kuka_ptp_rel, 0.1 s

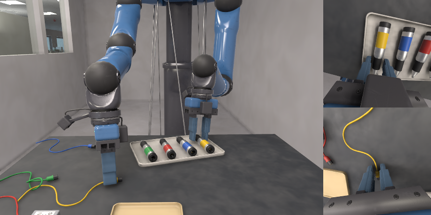R joints -7 52 32 2 -75 -105, 734 -128 876, 16 6 -98, -92 -36 -18, 18. L joints -18 6 109 0 -105 40, 479 84 883, 17 -6 -98, 35 -93 12, 32. Torso joints 693. Camera 1213 42 1158, -97 -10 -24, -10 99 -1

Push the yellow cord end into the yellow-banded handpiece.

R: PTP_REL {A1 0.01, A2 -0.10, A3 0.16, A4 0.01, A5 -0.07, A6 -0.01}
R: GRIP(0.0)
L: PTP_REL {A1 0.00, A2 0.02, A3 -0.07, A4 0.00, A5 0.02, A6 0.00}
L: GRIP(0.0)
